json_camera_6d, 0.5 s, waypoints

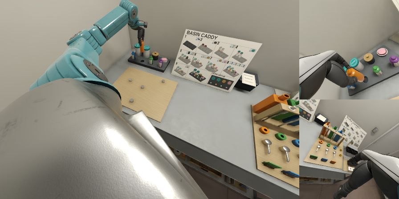R 547 299 130, 0 57 82, 83 -47 32, 96, tips 15 -12 123, 21 106 124, 4 106 125. L -57 -399 695, 1 57 82, -27 79 -55, 14, tips 16 -27 124, 15 -67 125, 7 -45 63. Base. Camera 538, 0 -57 -82
{"right": {"position": [0.547, 0.299, 0.130], "rotation": [-0.564, -0.677, 0.473, 0.825, -0.466, 0.319], "gripper": 0.096, "thumb": [0.015, -0.012, 0.123], "index": [0.021, 0.106, 0.124], "middle": [0.004, 0.106, 0.125]}, "left": {"position": [-0.057, -0.399, 0.695], "rotation": [0.963, 0.218, -0.157, -0.268, 0.794, -0.546], "gripper": 0.014, "thumb": [0.016, -0.027, 0.124], "index": [0.015, -0.067, 0.125], "middle": [0.007, -0.045, 0.063]}, "base": [0.000, 0.000, 0.000]}

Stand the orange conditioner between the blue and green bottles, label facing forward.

{"right": {"position": [0.547, 0.299, 0.130], "rotation": [-0.565, -0.677, 0.472, 0.825, -0.466, 0.319], "gripper": 0.096, "thumb": [0.015, -0.012, 0.123], "index": [0.021, 0.106, 0.124], "middle": [0.004, 0.106, 0.125]}, "left": {"position": [-0.062, -0.424, 0.712], "rotation": [0.995, 0.082, -0.057, -0.100, 0.819, -0.565], "gripper": 0.000, "thumb": [0.017, -0.036, 0.122], "index": [0.017, -0.059, 0.123], "middle": [0.007, -0.045, 0.063]}, "base": [0.000, 0.000, 0.000]}
